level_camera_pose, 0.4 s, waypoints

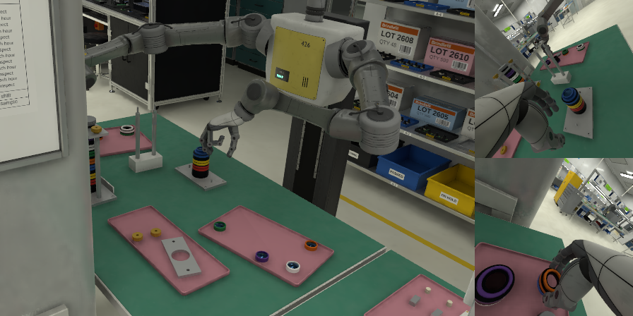R -591 707 1575, 0 100 0, -99 0 -17, 46, tips 13 19 134, 25 81 135, 7 83 135, -11 44 64. L 2 623 1353, 0 100 0, 98 0 -17, 44, tips 14 -20 134, 26 -81 135, 7 -80 135, -11 -44 71. Base. Camera 755, 4 43 90, 100 -9 0
R352677644500600500401500483046t500500500i500500500m500500500r500500500 L501656588500600500598500483044t500500500i500500500m500500500r500500500 B500500500

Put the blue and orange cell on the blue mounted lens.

R372667644500600500403500474032t501515498i499493499m500492498r500501497 L518661570500600500598500481044m500500499
